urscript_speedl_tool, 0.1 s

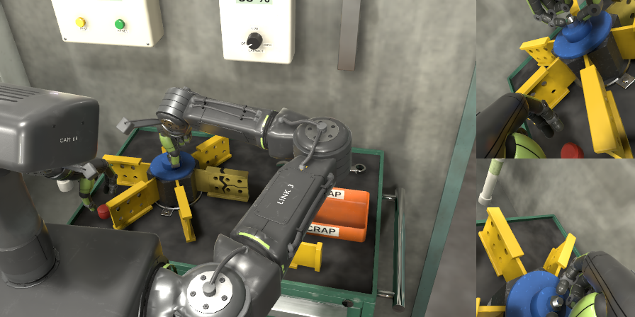R -189 697 901, 0 100 1, -30 -1 95, 12, tips 18 28 107, 17 67 108, 7 43 74, -10 40 66, -21 39 59. L -350 746 835, 0 100 1, -41 1 -91, 42, tips 15 -18 124, 24 -76 125, 6 -75 125, -10 -40 66, -22 -39 59. Base. Camera 1762, -4 62 79, 100 6 0

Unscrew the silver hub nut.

speedl(in_tool([0.000, 0.000, 0.000, 0.01, 0.01, 1.97]), a=5) # right
rq_move(223) # right
set_thumb([0.000, 0.000, 0.000]) # right
set_index([0.000, 0.000, 0.000]) # right
set_middle([0.000, 0.000, 0.000]) # right
set_ring([0.000, 0.000, 0.000]) # right
set_little([0.000, 0.000, 0.000]) # right
speedl(in_tool([0.000, 0.000, 0.000, 0.00, 0.00, 0.00]), a=5) # left
rq_move(143) # left
set_thumb([0.000, 0.000, 0.000]) # left
set_index([0.000, 0.000, 0.000]) # left
set_middle([0.000, 0.000, 0.000]) # left
set_ring([0.000, 0.000, 0.000]) # left
set_little([0.000, 0.000, 0.000]) # left
set_base([0.000, 0.000, 0.00])
